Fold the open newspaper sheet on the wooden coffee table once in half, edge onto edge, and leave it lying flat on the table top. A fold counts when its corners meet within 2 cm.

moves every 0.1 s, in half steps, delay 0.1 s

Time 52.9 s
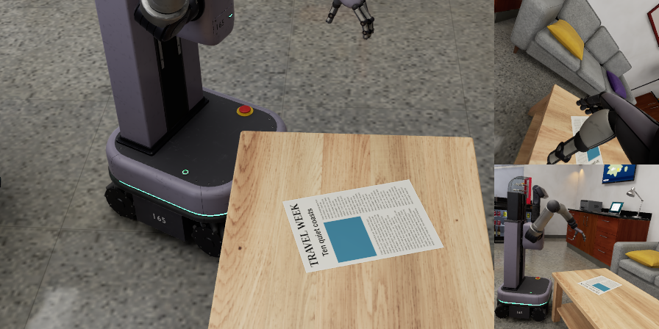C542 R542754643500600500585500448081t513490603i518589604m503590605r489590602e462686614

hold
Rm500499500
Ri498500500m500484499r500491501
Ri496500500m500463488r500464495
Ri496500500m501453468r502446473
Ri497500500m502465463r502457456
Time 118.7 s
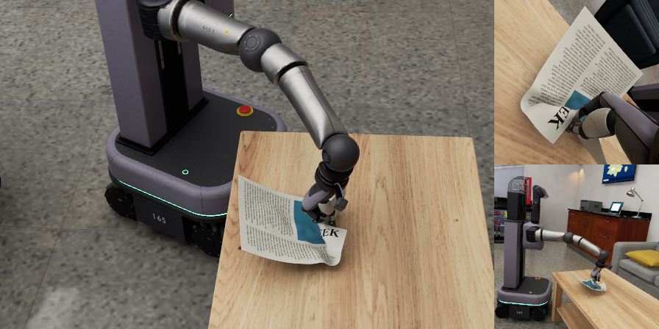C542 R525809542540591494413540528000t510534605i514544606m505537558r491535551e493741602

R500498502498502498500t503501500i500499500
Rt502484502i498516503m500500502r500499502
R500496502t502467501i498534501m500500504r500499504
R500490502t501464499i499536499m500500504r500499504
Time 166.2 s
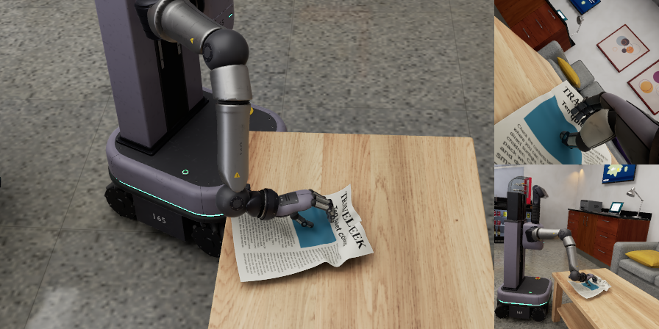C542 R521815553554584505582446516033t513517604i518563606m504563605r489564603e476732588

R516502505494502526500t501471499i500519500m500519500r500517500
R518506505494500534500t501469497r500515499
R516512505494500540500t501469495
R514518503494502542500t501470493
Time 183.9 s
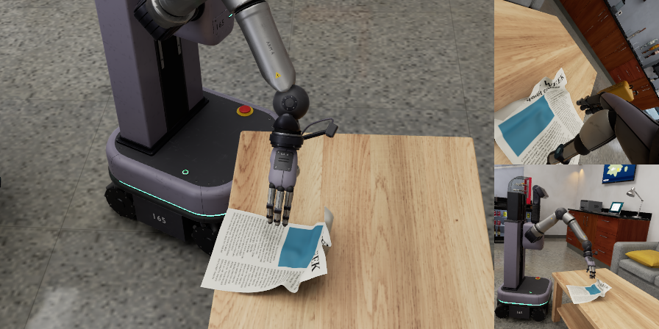C542 R503790538495600502475500403081t513490603i518589604m503589605r489590602e477700608

R490498461500548502500e510540467
R490496463500548502500e508542466
R492496465498546502500e508544468
R492496469498542502500
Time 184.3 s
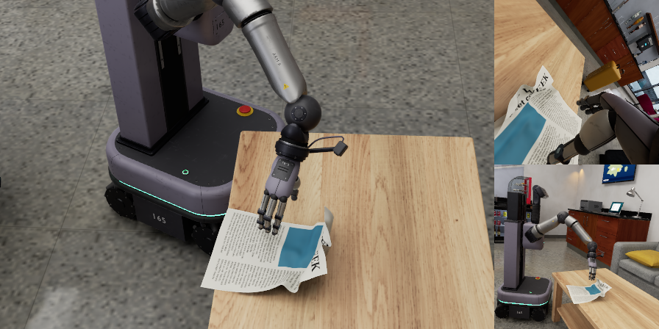C542 R502790531494600503450500414081t513490603i518589604m503589605r489590602e479707603

R495498478498532500500
R495498484500522500500
R496498492500512500500
hold
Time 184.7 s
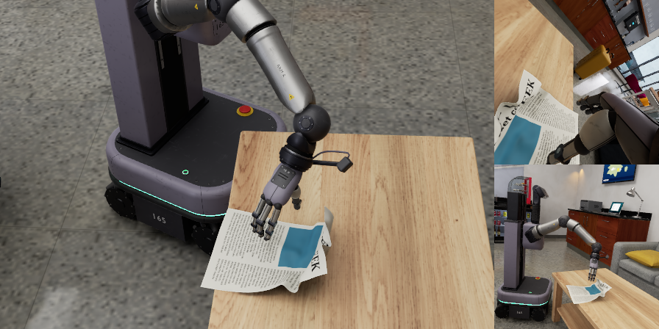C542 R501790527495600504435499424081t513490603i518589604m503589605r489590602e480712600

hold
hold
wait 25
R492512506
R481528511
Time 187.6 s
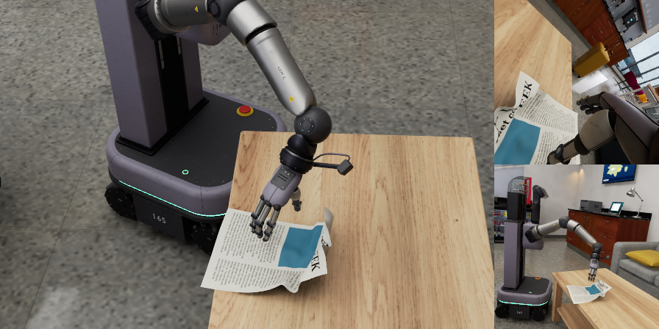C542 R501790527495600504434499425081t513490603i518589604m503589605r489590602e480712600

R471552516
R467572520498502500500
R467588518
R473596516
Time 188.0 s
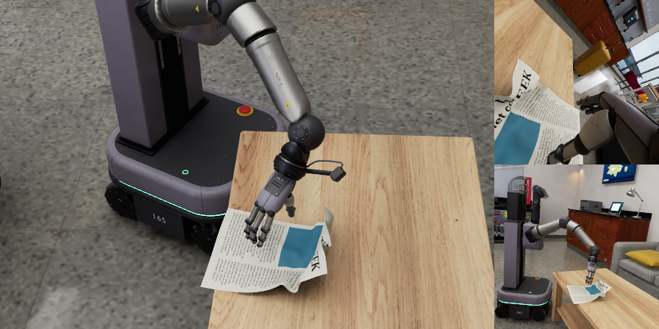C542 R496799529495600503434499425081t513490603i518589604m503589605r489590602e482714600

R479590511
R488580507
R494558506
R498540504
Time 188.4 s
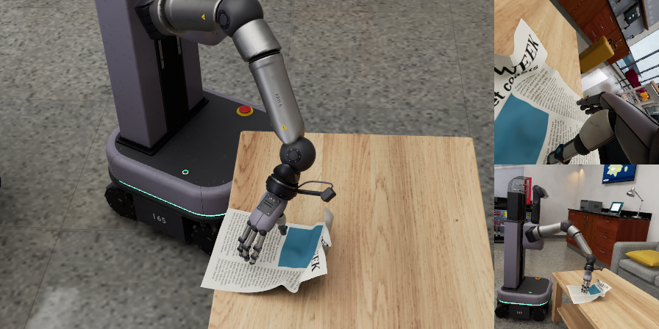C542 R493814531494600503433499425081t513490603i518589604m503589605r489590602e485721599

R498524502
R500516502
R500512502
R500508502
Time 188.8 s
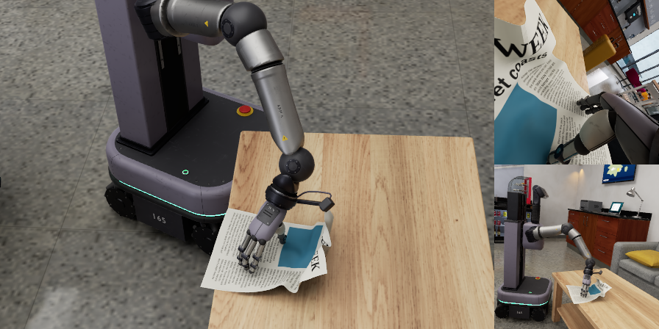C542 R493818531495600503433499425081t513490603i518589604m503589605r489590602e485724598

hold
hold
R500502500
hold
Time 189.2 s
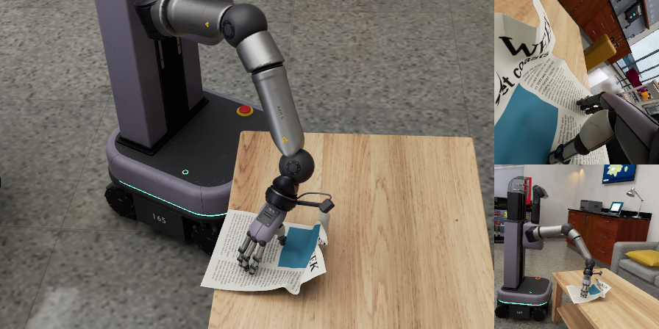C542 R493819531495600503433499425081t513490603i518589604m503589605r489590602e486725598

hold
hold
Rm501501501
hold
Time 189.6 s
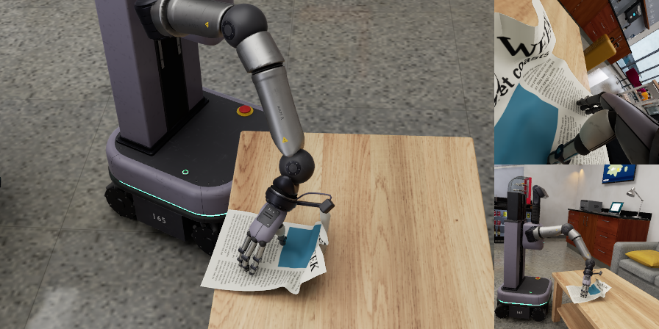C542 R493819531495600503433499425081t512489603i518589604m503589605r489590602e486725598

hold
hold
Rt501500499
hold
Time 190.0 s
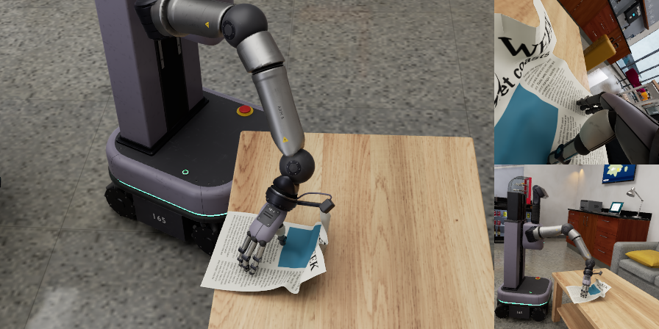C542 R493819531494600503433498426081t513490603i518589604m503590606r489590602e486725598

Rt501501500
Rt500502500m501500500
Rt500503501
Rt500504501
